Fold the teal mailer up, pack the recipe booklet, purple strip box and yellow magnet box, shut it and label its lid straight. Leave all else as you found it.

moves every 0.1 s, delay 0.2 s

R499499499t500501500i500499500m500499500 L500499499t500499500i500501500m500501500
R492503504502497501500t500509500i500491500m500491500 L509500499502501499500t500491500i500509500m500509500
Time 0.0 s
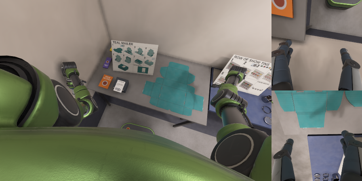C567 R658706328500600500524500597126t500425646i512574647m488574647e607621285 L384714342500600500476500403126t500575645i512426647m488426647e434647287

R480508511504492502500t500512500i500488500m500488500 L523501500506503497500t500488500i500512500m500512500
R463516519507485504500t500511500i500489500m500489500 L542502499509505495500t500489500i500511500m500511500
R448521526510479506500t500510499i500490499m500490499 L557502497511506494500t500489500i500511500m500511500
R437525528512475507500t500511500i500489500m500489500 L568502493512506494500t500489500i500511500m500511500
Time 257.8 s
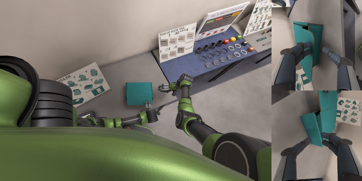C567 R556723345420560502441420511027t500477645i512521647m488521646e568646268 L526727310498567574502575433029t500523645i512477647m488478646e446653259

R477512499
R488505499
hold
hold
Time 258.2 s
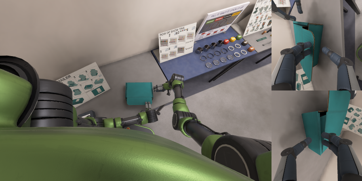C567 R547729346426567498433426498027t500477645i512521647m488521646e564646268 L526727310498567574502574433028t500523645i512478647m488478647e446653259

hold
R498505499 Lt500493500i500501500
R496510498 Lt500499500i500502500m500502500
R497512498 Lt500496499i500505499m500504499
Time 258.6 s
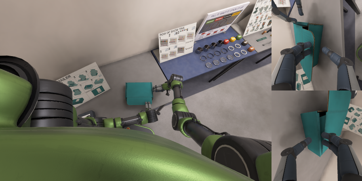C567 R546730346426567498433426498027t500477645i512521647m488521646e563646268 L526727310498567574502575433028t500523645i512478647m488478647e446653259

R499511499500501500500 L500501499t500499499
R501510499 L500508501t500496499i500506499m500506499
R501509499 L500516503
R500508499 L500521503i500504499
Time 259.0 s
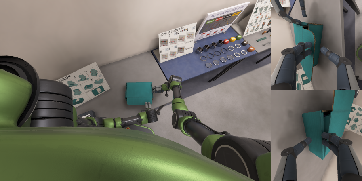C567 R545734346426567498433426499028t500477645i512522647m488522647e564646269 L526728310498567574502575433022t500519644i512480646m488480646e446653259

Ri500495499m500495500 L500522503t500498499i500504499m500503499
Ri500493499m500493499 L500521504t500498500m500503500
Ri500491499m500492499 L499519505
Ri500490498m500490499 L499518506500501500500m500502500
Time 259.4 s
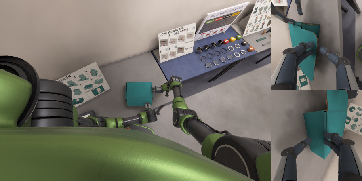C567 R546735347425566499434425498033t500477645i512527647m488527647e564645272 L526735312498566575502575434015t500516644i512484646m488484645e449653261

Ri500489498m500489499 L499517507501501500500t500499500i500504500m500503500
Ri500488498m500489498 L499512505t500498499i500504499m500505499
Ri500487497m500488498 L499507503500500500500t500497499i500505499
Ri500487497m500487498 Lt500496499i500504499m500507498
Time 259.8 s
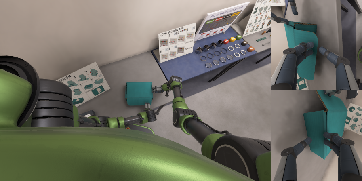C567 R546735347425566499434425498032t500477645i512526647m488526647e564645272 L526741314498565576501576435013t500514644i512485646m488483646e452653261

Ri500486497m500486498 Lt500496499i500504499m500507498
Ri500485496m500486497 Lt500496499i500504499m500508498
Ri500485496m500485497 Lt500496499i500504499m500507499
Ri500484496 Lt500495499i500505499m500505499
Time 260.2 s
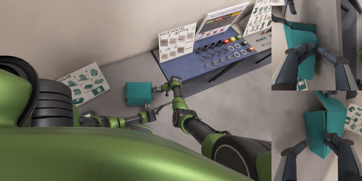C567 R546734347425566499434425498031t500477645i512525647m488525647e564645272 L526741314498565576501576435005t500510643i512489645m488488645e453653262

Ri500484496m500485496 Lt500495499i500506499m500505499
Ri500483495m500484496 Lt500495498i500506498m500505498
Rm500484496 Lt500508504i500494503m500494503
Ri500483495m500484496 Li500492504m500492504
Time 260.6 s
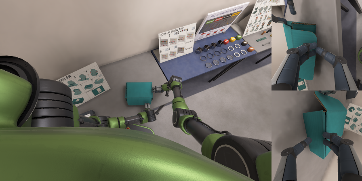C567 R546734347424566499434424498030t500477645i512524647m488524647e565645272 L526741314498565576501576435000t500505641i512493644m488493644e453653262

Ri500482495m500483496 Li500490505
Li500491504m500493503
Ri500482495m500483495
L500499504i500493502m500495501
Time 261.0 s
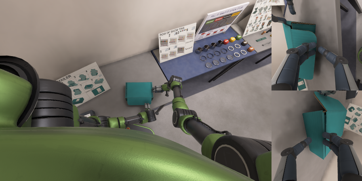C567 R546734347424565499435424498029t500477645i512523647m488523647e565645272 L526742314498566576501576434006t500513645i512489646m488489646e453653262

L500495507499500500500
Ri500482494m500483495 L500491511
L499488513
L499486513501500500500m500499500
R500508497i500481494 L500484513504500500500m500501500
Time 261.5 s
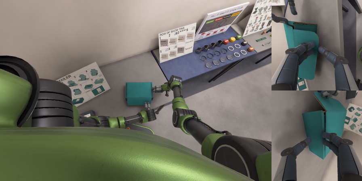C567 R546734347424565499435424498028t500477645i512523647m488522647e565645272 L526740315499566575501575434011t500513645i512486647m488485647e453653262

R500509496m500483495 L500481514508500500500i500503499m500503499
R500510493m500483495 L501480515511500500500i500504498
L501479516514500500500t500495498i500504498
R500510492 L501480516516500500500
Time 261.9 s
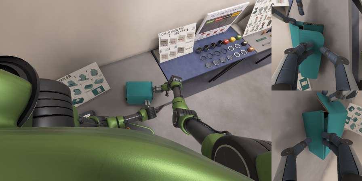C567 R546734347424565499435424498027t500477645i512522647m488522647e565645272 L526735319499564577501577436016t500517647i512483648m488485647e451653261

Ri500481494 L500480516517500500500t500494498m500501500
L500480515518500500500i500501500
L500482513516500500500t500497499
L500488509511500500500t500496499i500504499m500504499
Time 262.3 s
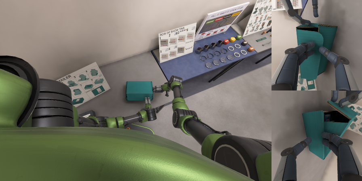C567 R546734347424565500435424499028t500477645i512522647m488522647e565645271 L526728324498550587501587450011t500515645i512486646m488487646e450653260

Rm500482494 Lt500501501i500501500m500501500
Ri500480493 Lt500502501m500499500
Lt500503502i500499501
Lt500503501m500499500
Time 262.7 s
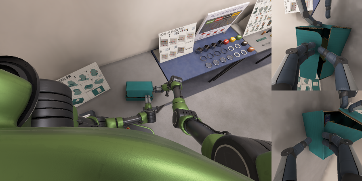C567 R546734347424565500435424499028t500477645i512522647m488522647e565645271 L526723327498537593501593463005t500511644i512489646m488489646e450653260

L500497499499500500500t500509501i500493500m500494500
L500490494492501501500t500519500i500485500m500486500
L499482489486501501500t500522500m500485500
Ri500479493m500481494 L499475487483501500500t500519499
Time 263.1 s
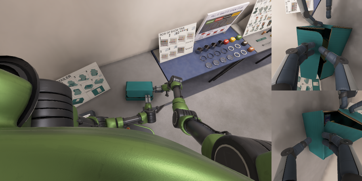C567 R546734347424565500435424499028t500477645i512522647m488522647e565645271 L526722327498537593501593463011t500515645i512487647m488487646e450653260

L500471488484501500500t500512499i500495500m500495500
L500468490486501500500
L501466492487501500500t500501500
L501466493488500500500t500496501
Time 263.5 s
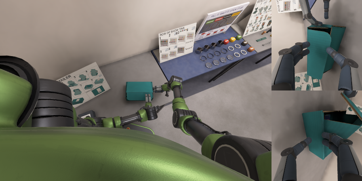C567 R546734347424565500435424499027t500477645i512522647m488522647e565645271 L525715323500552585500585448047t500537645i512473647m488473646e446653259

L501470494489500500500t500492501
L500480496t500492501
Ri500478493 Lt500494500
hold
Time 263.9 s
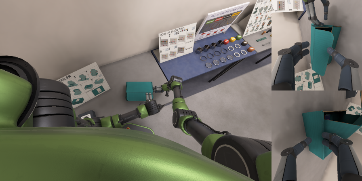C567 R546734347424565500435424499027t500477645i512522647m488522647e565645271 L526704320500565576500576435046t500535645i512472647m488473646e445653258

hold
Ri500478492m500480493 L502507509500498500500t500499500
L503515518
L503520520501498500500
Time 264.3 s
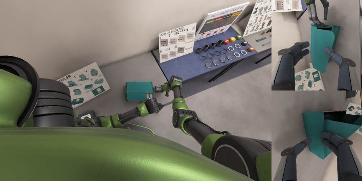C567 R546734347424565500435424499027t500477645i512522647m488522647e565645271 L525702320500567574500574433040t500530645i512472647m488473646e445653258

L501522515502499500500
L501521511504499500500
Ri500478492 L500520510506500500500
L500517514509500500500
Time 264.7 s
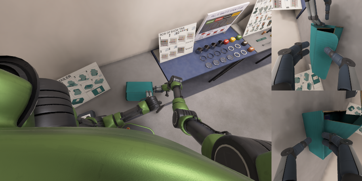C567 R546734347424565500435424499027t500477645i512522647m488522647e565645271 L526708326499566575501575434040t500529645i512472647m488473646e449653259

L500513519511500500500
L500509523507500500500
Ri500478492 L500508523
R500510492 L500511519503500500500
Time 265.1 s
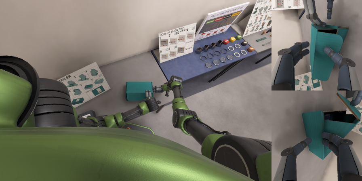C567 R546734347424565500435424499027t500477645i512522646m488521646e565645271 L526714331498559581502581441040t500529645i512472647m488473646e450653260

R500511491 L500516512506500500500
Ri500477492 L500518505508500501500
R500511490 L500517500507500501500t500499500
L500515496502500500500
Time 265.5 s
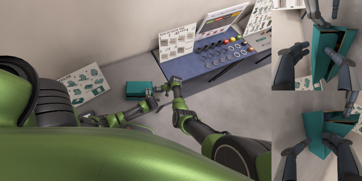C567 R546734347424565500435424499027t500477645i512522646m488521646e565645271 L526717337498555583502584445040t500530645i512472647m488473646e452653261

L500513493496500500500t500499501
L500509494
L500504497497500500500t500500501
hold
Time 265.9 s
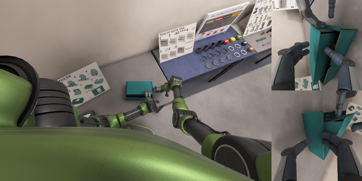C567 R546734347424565500435424499027t500477645i512522646m488521646e565645271 L526723335498552585501585448039t500528645i512472647m488473646e453653261

hold
Lt500501500
L500501501499500500500
L500502499492501500500
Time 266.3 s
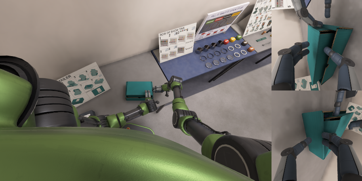C567 R546734347424565500435424499027t500477645i512522646m488521646e565646271 L526724334498555584501584445039t500528646i512472647m488473646e453653261

L500502497484501500500
L500503496478501500500
L500505495476501500500
Rm500480494 L500510493479501500500
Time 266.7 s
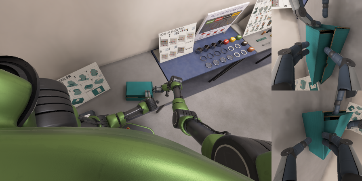C567 R546734347424565500435424499027t500477645i512522646m488521646e565645271 L526724334499561579501579439039t500528645i512472647m488472646e453653262

L500515490484501500500t500503501
Ri500476492 L500519490t500507502
R500510491 L499522491t500512503
R501504493 L499524493500500500500t500519505
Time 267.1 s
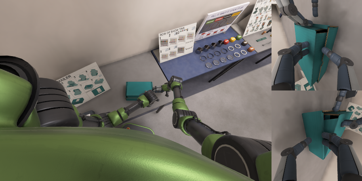C567 R546734347424565500435424499027t500477645i512522646m488521646e565646270 L526727331500579561501561421031t500520643i512472647m488472646e457653264

R502497495 L499526494501500501500t500526507
R504491498499500498500 L499523496501500501500t500534509i500502499
R505487502i500483493m500486494 Lt500542511m500502500
R504488505500501499500i500509503m500507502 Lt500550512
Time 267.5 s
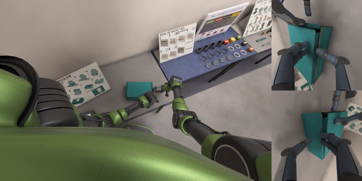C567 R546733347425566500434425499022t500477645i512516646m488516646e565646271 L527731330500580560501560420017t500505636i512471647m488471647e458653265

R502493504i500519506m500516505 Lt500556512i500503500
Ri500519506m500517505 L499516499t500559511m500503500
Ri500512503 Lt500559510
Ri500506502m500505501
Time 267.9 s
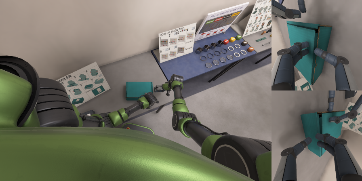C567 R547729347426567500433426500015t500477645i512509643m488510644e565647269 L526732330500579561500561421014t500503635i512472646m488471647e457653265

hold
Li500499500m500499500
R502501502
R503502504
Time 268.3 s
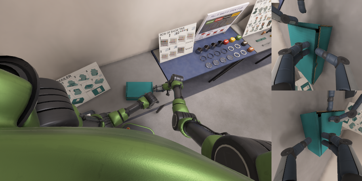C567 R547729347426567500433426500026t500477645i512521647m488521646e565647269 L526731330500579561500561421014t500505636i512473647m488473647e457653265

hold
R502502503
hold
hold
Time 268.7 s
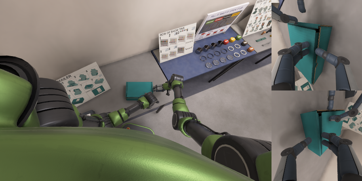C567 R547729348426567500433426500026t500477645i512521647m488521646e565646270 L526731330500579561500561421015t500505636i512472647m488472647e457653265

hold
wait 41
L498507499
L498497498
L498494498t500553508
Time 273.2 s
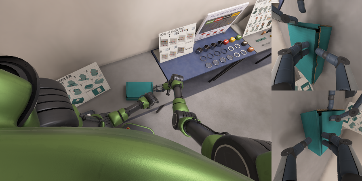C567 R547729348426567500433426500026t500477645i512521647m488521646e565646270 L527731330500579561500561421016t500506636i512472647m488472647e457653265

L499498498t500547505
L499510500
L499521500
L498529500t500532502
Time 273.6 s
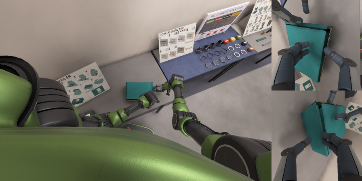C567 R547729347426567500433426500027t500477645i512521647m488522646e564646269 L526726328499580560500560420040t500529644i512472647m488472647e455653264

L498534501t500532503
L498532504
R501502503m500500501 L501501504500500500500t500539505
R502502505 L501499505t500543506
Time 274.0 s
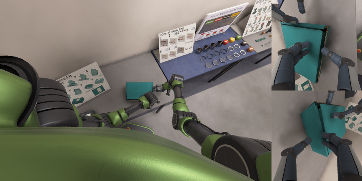C567 R548729349426567500433426500026t500477645i512521647m488521646e565646271 L527729328500581559500559419029t500518640i512472647m488472647e457653266

Lt500542504
Lt500493500
Lt500476500
Lt500474499
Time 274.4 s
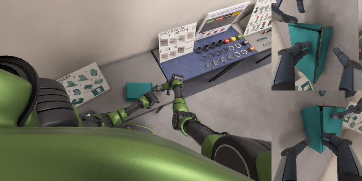C568 R547729347426567500433426500027t500477645i512521647m488521647e564646267 L526729326500581558500558419068t500557646i512472647m488472647e455653262

hold
L500500499500500500500
hold
L500504501t500499500
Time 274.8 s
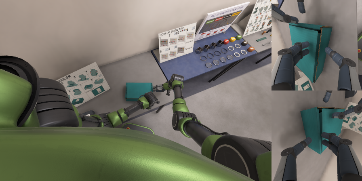C567 R547729347426567500433426500027t500477645i512521647m488521647e564647268 L526729327500581559500559419041t500531646i512472647m488472647e455653264

L498508499
L497510497
L496511496
L496511496
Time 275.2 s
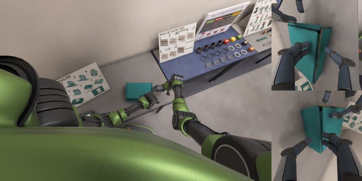C568 R547729347426567500433426500027t500477645i512521647m488521647e564646268 L526730326500581559500559419040t500529646i512472647m488472647e455653262

L496511497501500499500
L497509498i500501500
Lm500502500
hold
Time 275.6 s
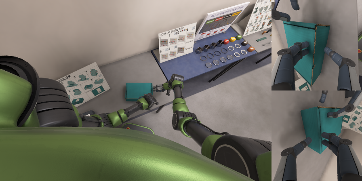C567 R547729347426567500433426500027t500477645i512521647m488521647e564646268 L525734326500580559500559420041t500529646i512471647m488471647e455653263

Li500502500
Lm500503499
R500499499 L499500499t500502500i500501500m500501499
R508492496 L499490499497500500500i500500499
R517483493 L499477498
R526472489501500500500 L500464491501500500500i500499500m500499500
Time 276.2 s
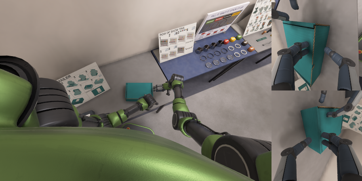C567 R547729347426567500433426500027t500477645i512521647m488521647e564646268 L525734326501580560500560420041t500529646i512471647m488471647e455653263

R530465487 L500458481507500500500
R527463486 L500458474513500500500
R520464487 L500461473515500500500
R511475491 L499473480511500500500
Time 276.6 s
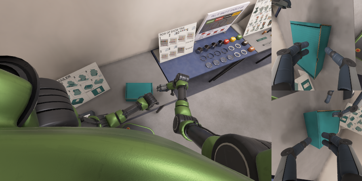C568 R555721344426567501433426500027t500477645i512521647m488521647e565648262 L525724323501580560500560420043t500531646i512471646m488471646e451653260

hold
R501497499
hold
hold
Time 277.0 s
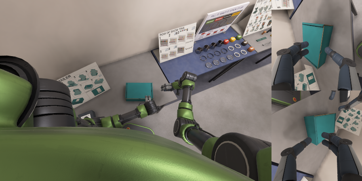C567 R561712341426567501433426499027t500477645i512521647m488521647e566649259 L525714317501571571500571429043t500531646i512470647m488471646e445653258

hold
L500499498
R499499498
R498498497 L500499498
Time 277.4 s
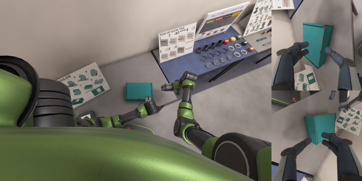C567 R561712341426567500433426500027t500477645i512521647m488521647e566649259 L525714316500571571500571429043t500531646i512470647m488471646e444653257

R497498497 L499500498
L499500498
hold
hold
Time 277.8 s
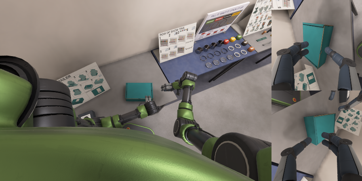C567 R560711341426567500433426500027t500477645i512521647m488521647e566649258 L525713316501571571500571429043t500531646i512470647m488471646e445653258

B500499501
B499494509
B498485521
B497476534
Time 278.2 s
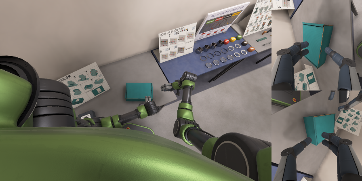C567 R560711340426567500433426500027t500477645i512521647m488521647e566649258 L525713316501571571500571429043t500531646i512470647m488471646e445653258

B497468546
B497461556
B496454565
B496450571
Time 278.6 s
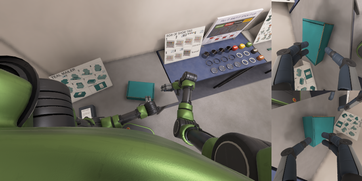C567 R561711340426567500433426500027t500477645i512521647m488521647e565649257 L526713316501571571500571429043t500531646i512470647m488471646e444653259

B496448575
B497448575
B497449574
B497451571
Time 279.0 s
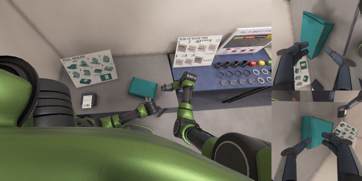C567 R560711341426567500433426499027t500477645i512521647m488521647e564649258 L525713316501571571500571429043t500531646i512470647m488471646e443653261

B496456565
B496462556
B497469545
B498476533
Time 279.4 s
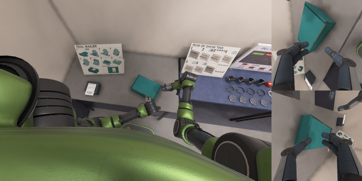C567 R560711341426567500433426499027t500477645i512521647m488521647e563649258 L524714316500571571500571429043t500531646i512470647m488471646e442653260

B499485521
hold
hold
hold
